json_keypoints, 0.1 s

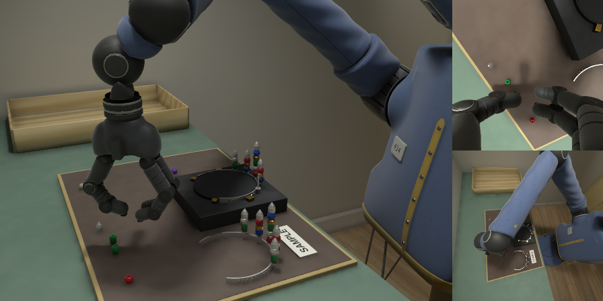R 764 125 858, -2 0 -100, -93 36 2, 17, tips 0 -21 158, 15 19 160, -15 19 160. Base. Camera 767 856 1262, -20 -91 -37, -98 22 0
{"arm": {"points": [766.1, 125.4, 977.8, 781.4, 118.5, 857.6, 746.4, 131.9, 858.2], "thumb": [0.0, -20.9, 158.3], "index": [15.2, 19.5, 160.5], "middle": [-15.2, 18.8, 159.9]}, "base": [0.0, 0.0, 0.000]}

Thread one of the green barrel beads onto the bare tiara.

{"arm": {"points": [794.3, 138.5, 948.0, 811.3, 131.5, 827.9, 777.5, 146.6, 828.0], "thumb": [0.0, -20.7, 158.1], "index": [15.2, 19.4, 160.4], "middle": [-15.2, 19.1, 160.0]}, "base": [-0.1, -0.2, 0.000]}
